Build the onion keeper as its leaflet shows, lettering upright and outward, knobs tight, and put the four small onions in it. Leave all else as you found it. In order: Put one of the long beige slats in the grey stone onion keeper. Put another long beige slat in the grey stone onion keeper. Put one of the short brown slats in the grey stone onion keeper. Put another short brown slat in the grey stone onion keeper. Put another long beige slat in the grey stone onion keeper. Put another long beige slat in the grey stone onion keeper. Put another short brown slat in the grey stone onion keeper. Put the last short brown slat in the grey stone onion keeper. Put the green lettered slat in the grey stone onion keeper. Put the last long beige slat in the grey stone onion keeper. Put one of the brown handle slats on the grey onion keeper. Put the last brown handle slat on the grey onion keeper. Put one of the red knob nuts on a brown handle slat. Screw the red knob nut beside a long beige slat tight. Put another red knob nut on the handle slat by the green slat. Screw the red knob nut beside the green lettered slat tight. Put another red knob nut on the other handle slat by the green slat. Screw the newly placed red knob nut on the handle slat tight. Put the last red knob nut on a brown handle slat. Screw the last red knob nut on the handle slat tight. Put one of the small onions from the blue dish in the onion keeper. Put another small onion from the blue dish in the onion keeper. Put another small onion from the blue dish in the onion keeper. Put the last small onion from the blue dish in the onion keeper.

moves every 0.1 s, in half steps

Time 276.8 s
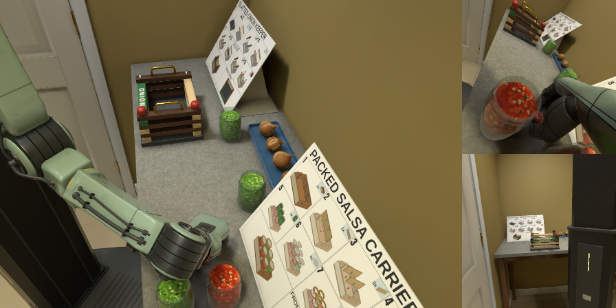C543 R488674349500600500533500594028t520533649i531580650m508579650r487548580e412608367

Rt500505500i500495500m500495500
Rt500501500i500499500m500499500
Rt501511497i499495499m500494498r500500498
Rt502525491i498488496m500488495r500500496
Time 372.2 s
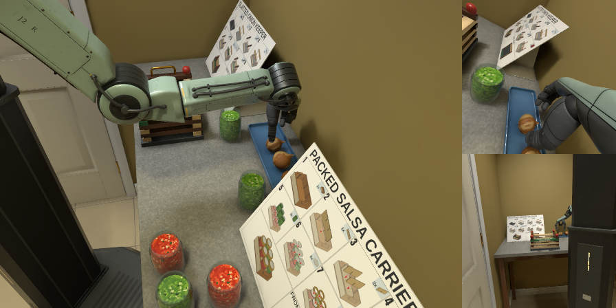C543 R537656444499600500535501594061t520516649i531596650m508597650r486549580e448595393

hold
hold
R501522502
R501544502
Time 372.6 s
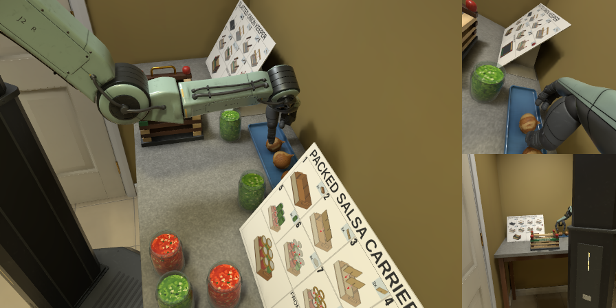C543 R537659444500600499535501594061t520516649i531596650m508597650r486549580e448595393

R499552503502500499500
R499552503
R500544500
R500530500
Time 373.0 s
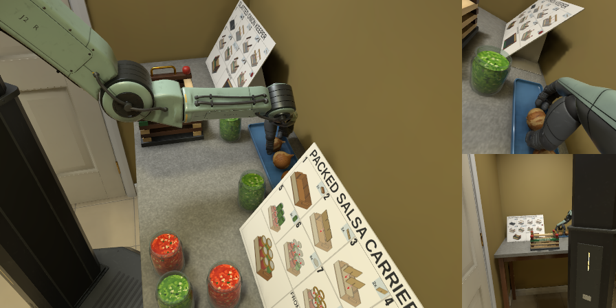C543 R537670445500600500535500594061t520516649i531596650m508597650r486549580e450593393

R499514498
hold
hold
Rt500503500i500498500m500498500
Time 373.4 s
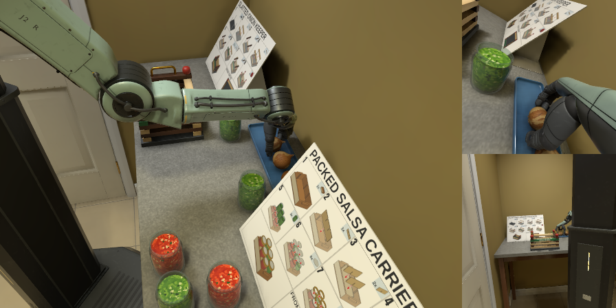C543 R537671445500600500535500594061t520516649i531596650m508597650r486549580e450593393

Rt500506500i500495500m500495500
Rt500509500i500492500m500492500
Rt500505500i500490500m500490500
Rt500503500i500495500m500495500
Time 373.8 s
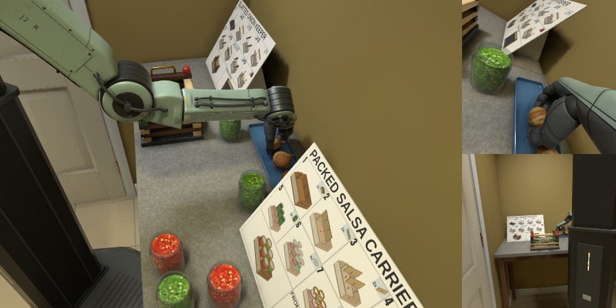C543 R537671445500600500535500594046t520523649i531587650m508588650r486549580e450593393

Rt500499500i500501500m500500499
Rt500506499i499499500m500499499r500500499
Rt501512498i499495499m500496499r500500496
Rt501515498i499493499m500493499
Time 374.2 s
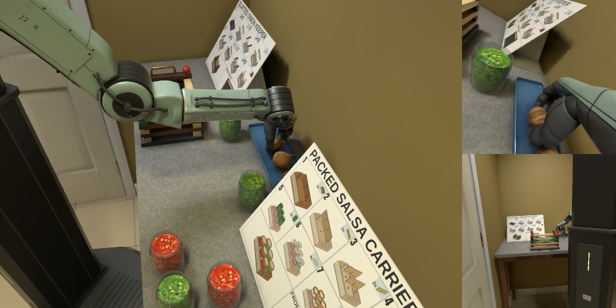C543 R537671445500600500535500594044t520525648i530587650m508588650r486549577e450593393

Rt501513498r500500496
Rt501514497i499491498m500492498r500500497
Rr500500497
Rr500501497
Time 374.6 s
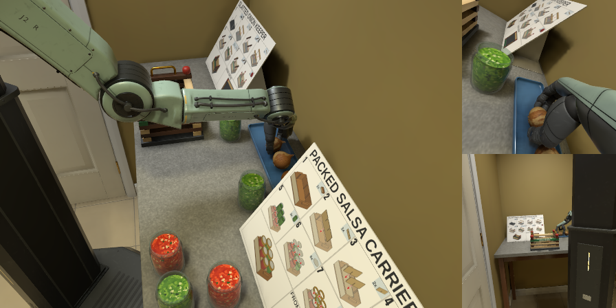C543 R537671445500600500535500594043t520525648i530586650m508587650r486549573e450593393

R500496500t501515497i500492499r500501497
R500484500
R498468501r500501497
R484448505
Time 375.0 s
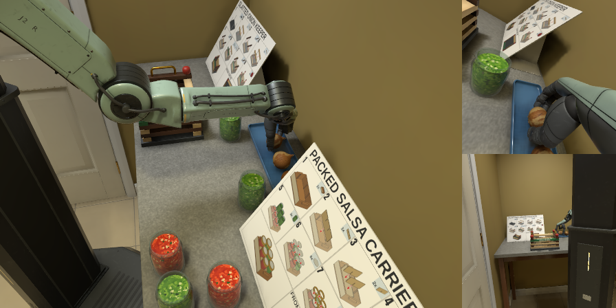C543 R536666445500600500535500594043t520525648i531586650m508587650r486550569e449594393

R468432514
R447430521499498503500r500501499
R431434529
R421440533499498506500
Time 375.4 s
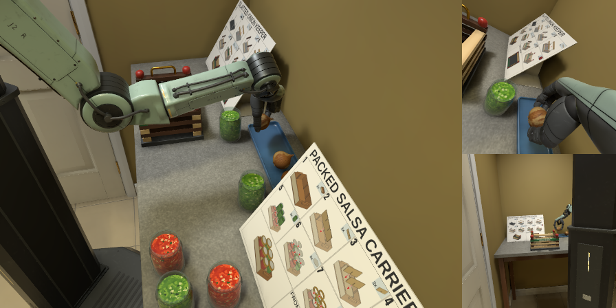C543 R524651450500600500534500594043t520525648i531586650m508587650r486551568e438600393

R418444532
R417448534499498506500
R415452535499498506500
R412456537499498506500
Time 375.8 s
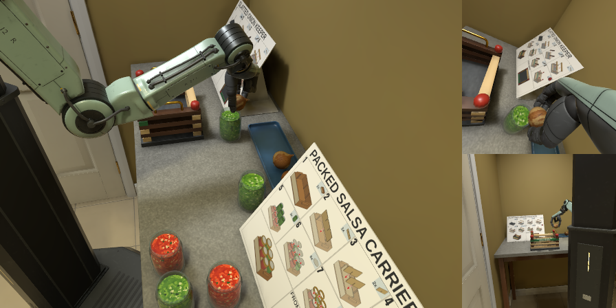C543 R505639457497600499533502594043t520525648i531586650m508587650r486552568e427604393

R408462539499498506500
R407468540499498506500
R406474539500498507500
R406484539500498507500
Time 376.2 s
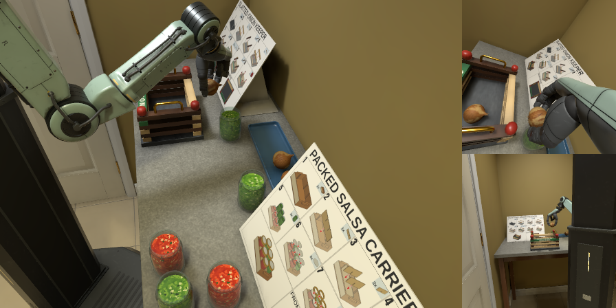C543 R484632466494600498532503595043t520525648i531586650m508587650r486552568e417607393

R404490540499498506500
R404498540499498506500
R404506540499498506500
R404514540501498504500
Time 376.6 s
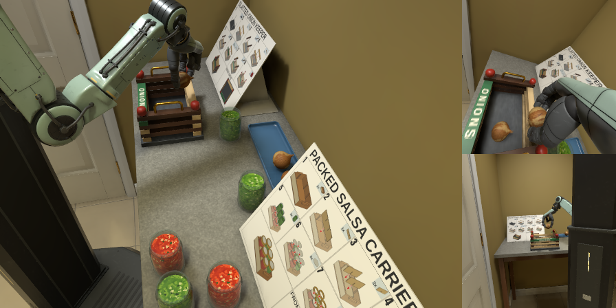C543 R463633475491600497531506595043t520525648i531586650m508587650r486552568e408609391

R407520537501498504500
R414528533501498504500
R426532530501498504500
R451528520t503515497
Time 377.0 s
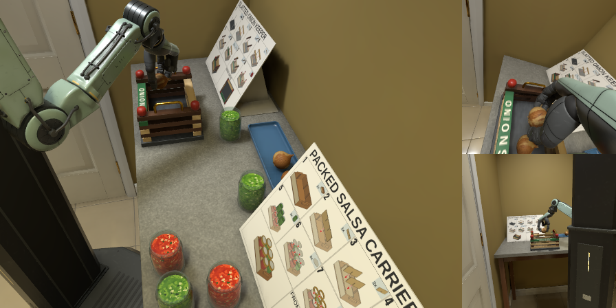C543 R445639482489599496530507595043t520525648i531586650m508587650r486552568e401610388

R473520510
R489512502
R500504500501500502500
hold
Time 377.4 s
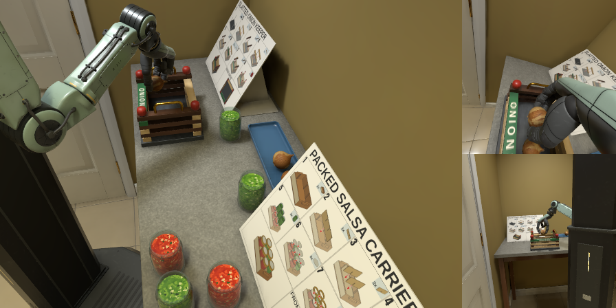C543 R443641483488599497530507595043t521525648i531586650m508587650r486552568e400610387

hold
R502498499502492499500
R506498498504484495500
R512500499504476492500
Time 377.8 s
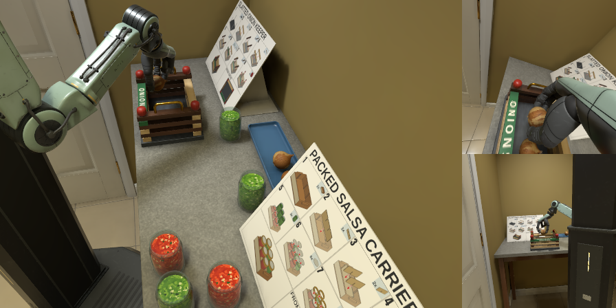C543 R444641483491600498521504598043t521525648i531586650m508587650r486552568e400610387

R515500497505470489500
R515500497505468489500
R516500499503468491500t500515497
R516498499502468489500
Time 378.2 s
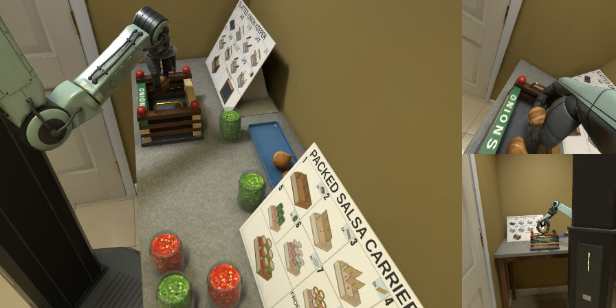C543 R447641482498600499500501600043t521525648i531586650m508587650r486552568e402610388

R516498499502466489500
R515500497501466490500
R515500497501468487500
R515500497499468488500
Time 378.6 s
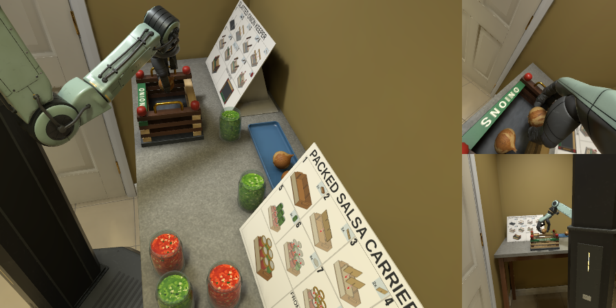C543 R451641482509600502471501596043t520525648i531586650m508587650r486552568e406609391

R515500497499468488500
R516498499499466488500
R514500500497466488500
R516500499497468488500
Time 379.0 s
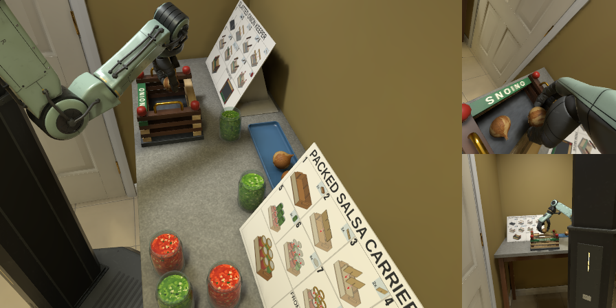C543 R455641482517598504448506585043t520525648i531586650m508587650r486552568e410608395

R515502497495470489500
R511514498496474491500
R509530499497482492500
R504550499498490497500
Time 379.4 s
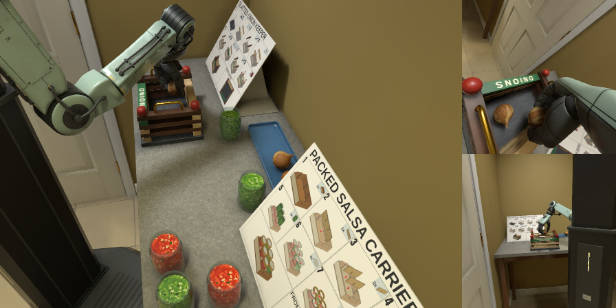C543 R458646482523597505434512574043t520525648i531586650m508587650r486552568e413607398

R500564500
R499572498
R499570498
R499556498t502515497i498492498
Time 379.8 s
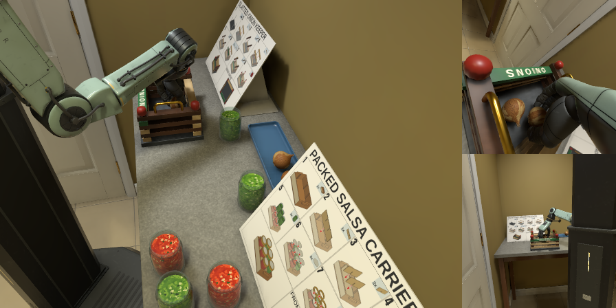C543 R458662482522597504434512574043t520525648i531586650m508587650r486552568e411608397

R500540500
R500526500
R500516500502500499500t501511498i499494499m500494499
R500506500t500504500i500498500m500498500
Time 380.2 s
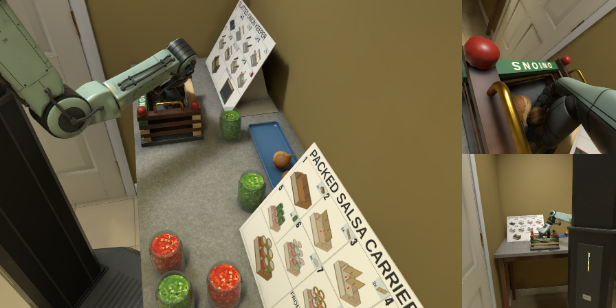C543 R458667482523597505434512574043t520525648i530586650m508587650r486552568e411608396

Rt500499500i501500500m500501500
Ri500501500
Rm500501500
Rt500499500i500501500m500501500
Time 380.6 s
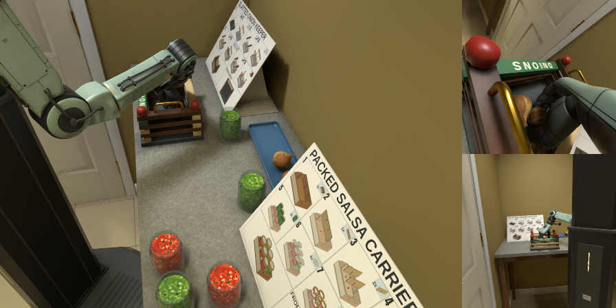C543 R458667482523597505434512574047t520523648i531588650m508589650r486552568e411608396

Rt500498500i500502500m500502500
Ri500502500
Rt500499500i500502500r500499501
Rm500501500r500498506
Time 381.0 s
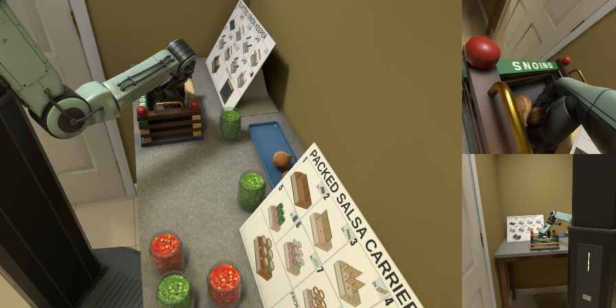C543 R458667482523597505434512574050t520521648i531590650m508590650r486551569e411608396

Rr500497508
Rr500498508
Rt499500500r500499505
R500498500r500500503
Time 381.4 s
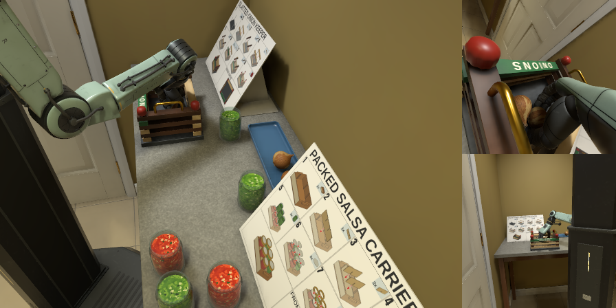C543 R458667482523597505434512574051t520521648i531591650m508591650r486548578e411608396

R500484500r500500502
R500466500
R500442500
R502424499t500499500i500502500m500502500
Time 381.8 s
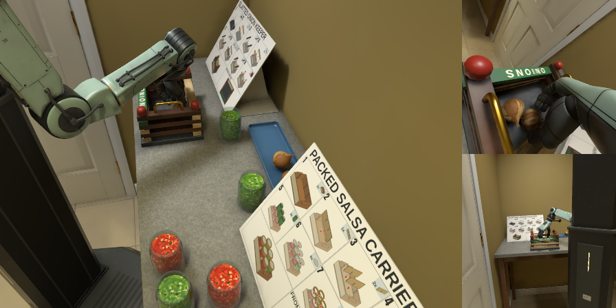C543 R458657482523597506434512574051t519521648i531591650m508591650r486548579e411608396

R509420496500502500500t500495500i500505500m500505500
R523424495501506502500t500493500i500507500m500507500
R551438486501514504500
R576456476502520506500i500503500
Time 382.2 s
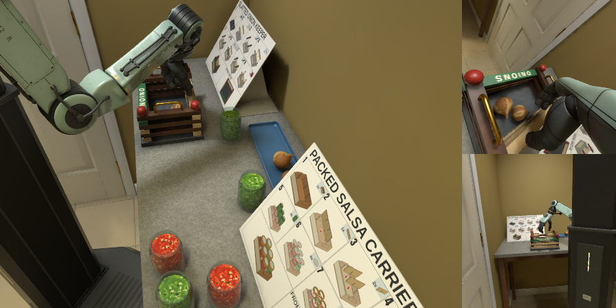C543 R466642479522597505439510579064t519515648i531598650m509598650r486548579e415607398

R590468469503524508500
R595474466503526508500
R597478462503526508500
R595482459502526506500
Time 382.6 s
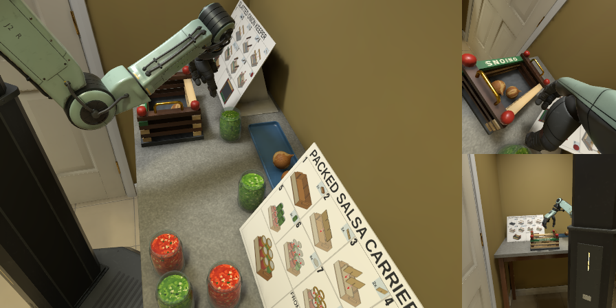C543 R487637471516599504456504590065t519514648i531598650m509598650r486548579e425604399

R593488455502528506500
R592494451502530506500
R592500446502530506500
R589506446502530506500
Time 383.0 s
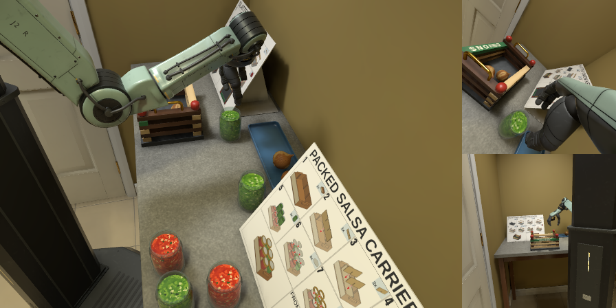C543 R507636460511599503477500597065t519514648i531598650m509598650r486548579e436600397

R584514442502532506500
R582518439501532504500
R577526435499530506500
R573532433499530506500
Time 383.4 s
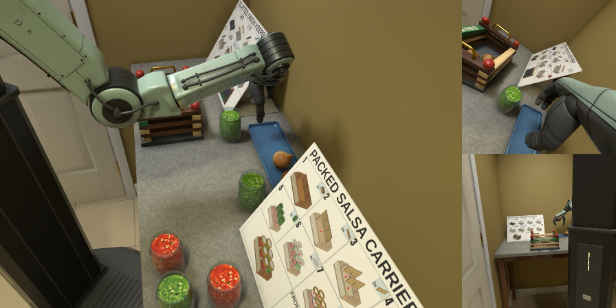C543 R525641445505600501501499600065t519514648i531598650m509598650r486548579e444597393

R569540430499530506500
R562544430499530506500
R555548435498528504500
R545550441498524501500
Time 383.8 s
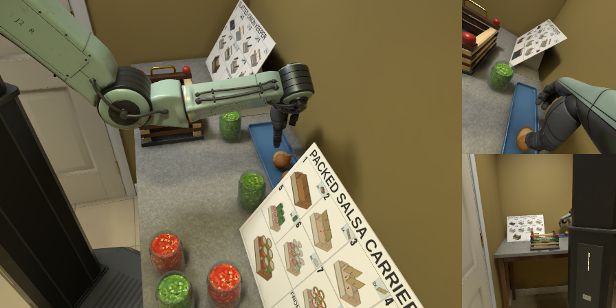C543 R538651430500600500522500597065t519514648i531598650m509598650r486548579e451594388

R530540461498516501500
R514526481498508501500
R506512494
hold
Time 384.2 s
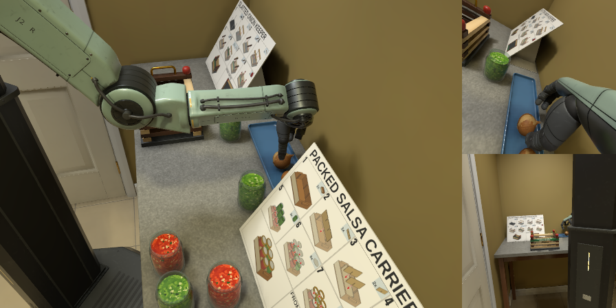C543 R541656426499600500528501596065t519514648i531598650m509598650r486548579e453592386

R498500501
hold
R500504500
R500520500501500497500
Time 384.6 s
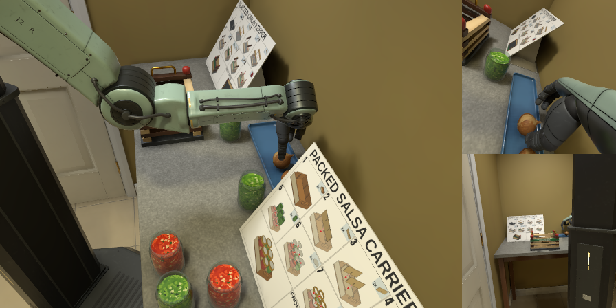C543 R541657426500600500528500596065t519514648i531598650m509598650r486548579e453592386

R500540500
R500552500
R502552499502502499500
R499542498
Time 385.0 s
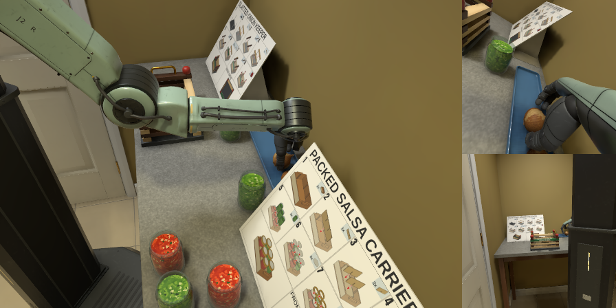C543 R541668426500600500529500596065t519514648i531598650m509598650r486548579e454592386

R499530498
R500514500
hold
hold
Rt500505500i500497500m500496500
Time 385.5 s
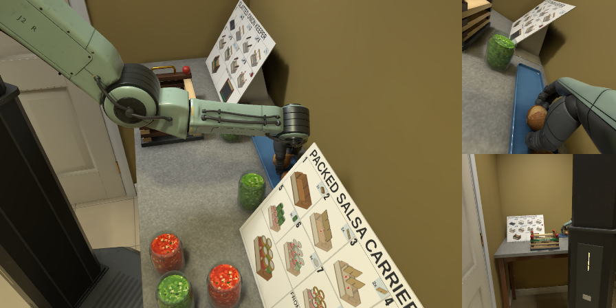C543 R541670426501600500529499596065t519514648i531598650m509598650r486548579e455591386

Rt500508500i500493500m500493500
Rt500511500i500490500m500490500
Rt500504500i500495500m500495500
Rt500503500i500495500m500495500
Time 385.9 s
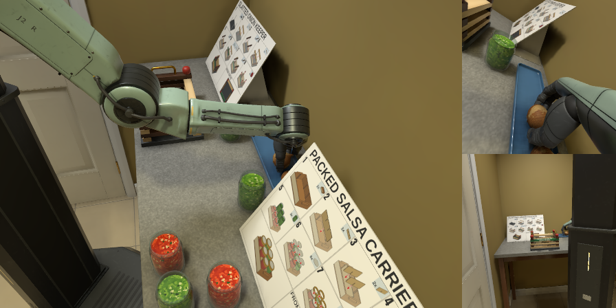C543 R541670426501600500529499596049t519523649i531590650m508590650r486548579e455591386

Rt500501500i500498500m500498500
Rt501508499i499496499m500496499r500501498
Rt501514498i499494499m499494498r500500496
Rt501515498i499493499
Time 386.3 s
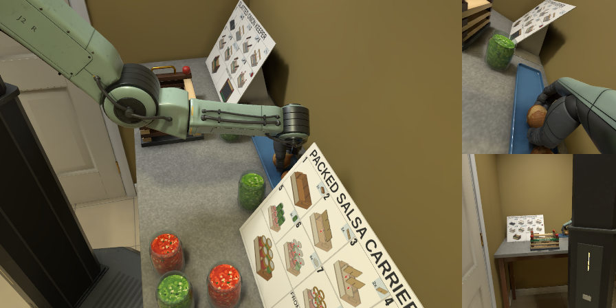C543 R541670426501600500529499596047t519523649i531589650m508588650r486549578e455591386

Rt501516497i499491499m500492498r500500497
Rr500500497
Rr500500497
Rr500501497
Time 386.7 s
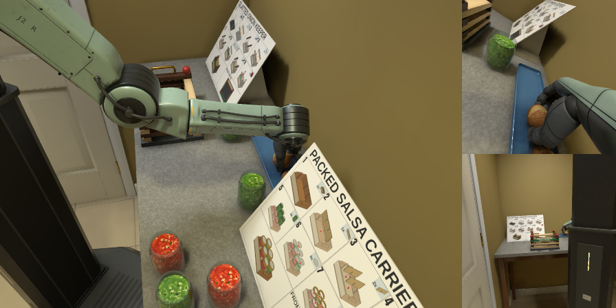C543 R541670426501600500529499596045t520524649i531589650m508588650r486548574e455591386

R500492500r500501497
R500478500
R492458506r500501497
R477440513
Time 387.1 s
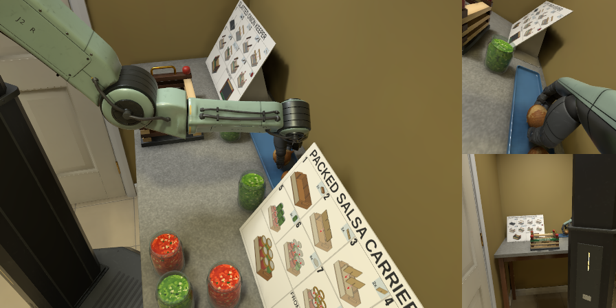C543 R541666427501600500529499596045t520524649i531589650m508588650r486550570e452593386

R458432523498500501500
R443436533498500504500t500515497r500502499
R433442540
R425446542501500504500
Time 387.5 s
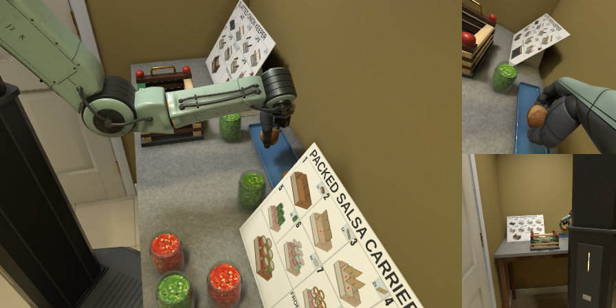C543 R529651433500600499529500596045t519524648i531588650m508587650r486552568e441599387

R422450545499500506500
R420452546499500506500
R418456547
R418460550501500504500
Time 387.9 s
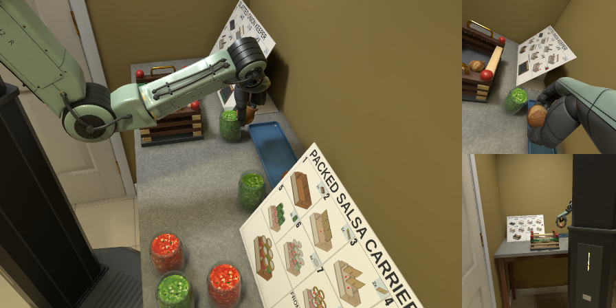C543 R511640443498600499529501596045t519524648i531588650m508587650r486552568e429604389

R415464549500500507500
R413470550
R412476551499500506500
R412482551499500506500
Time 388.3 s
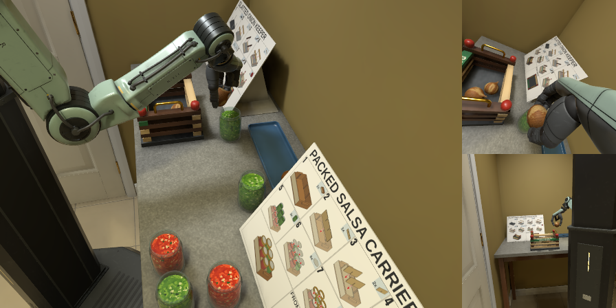C543 R492634455495600498530503595045t519524648i531588650m508587650r486552568e419607390

R412486551501500504500
R412492551501500504500
R412498551499500506500
R412504551
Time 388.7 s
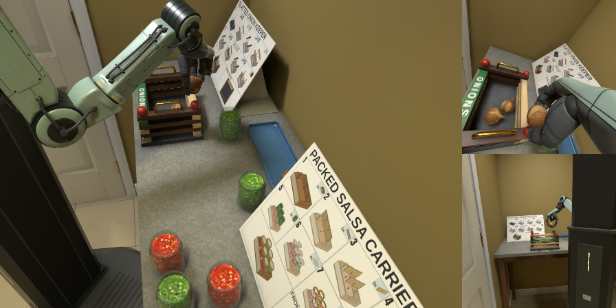C543 R472632466492600497530505595045t519524648i531588650m508587650r486552568e410609390

R412512551501500504500
R412518551502500506500
R415522549
R422528545501500504500
